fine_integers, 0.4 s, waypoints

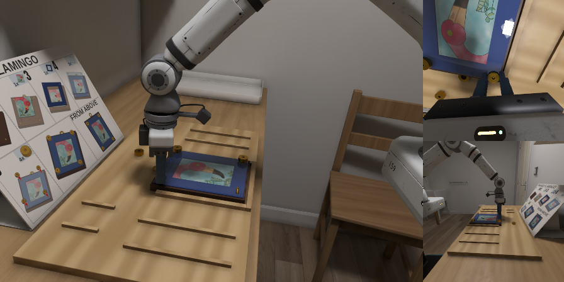R 680 12 54, 0 0 -100, -22 98 0, 23. Camera 543 618 444, 5 -90 -44, -99 -9 8
67980,1183,5425,-3466,31205,-27,2332

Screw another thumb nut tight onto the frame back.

67987,1198,5400,-12055,28949,-141,3432
